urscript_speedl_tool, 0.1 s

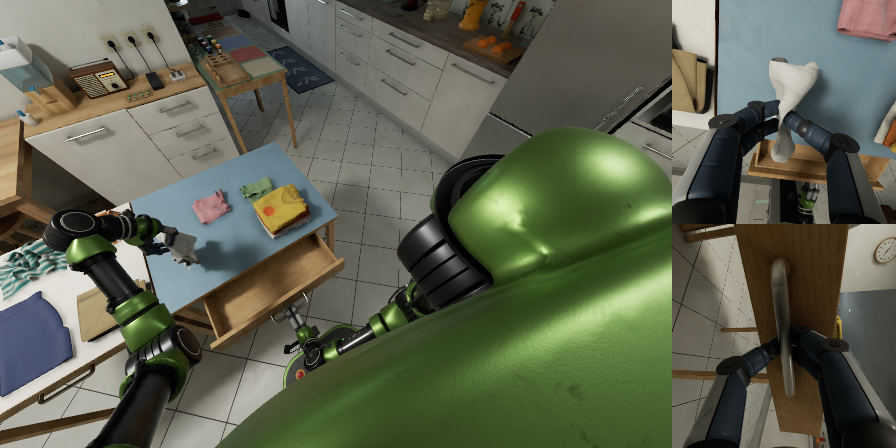R -167 883 171, -57 14 81, -8 -99 11, 0, tips 0 -2 143, 12 1 145, -12 2 145. L -533 640 320, -7 99 13, 74 -3 67, 0, tips 0 8 142, 12 -9 145, -12 -10 145. Base. Camera 1619, 0 85 53, 100 0 0

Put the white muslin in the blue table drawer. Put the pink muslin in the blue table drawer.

speedl(in_tool([-0.006, 0.002, -0.052, 0.00, 0.00, 0.00]), a=5) # right
rq_move(255) # right
set_thumb([0.000, 0.000, 0.000]) # right
set_index([0.000, 0.000, 0.000]) # right
set_middle([0.000, 0.000, 0.000]) # right
speedl(in_tool([0.000, 0.000, 0.000, 0.00, 0.00, 0.00]), a=5) # left
rq_move(254) # left
set_thumb([0.000, 0.000, 0.000]) # left
set_index([0.000, 0.000, 0.000]) # left
set_middle([0.000, 0.000, 0.000]) # left
set_base([0.000, 0.000, 0.00])
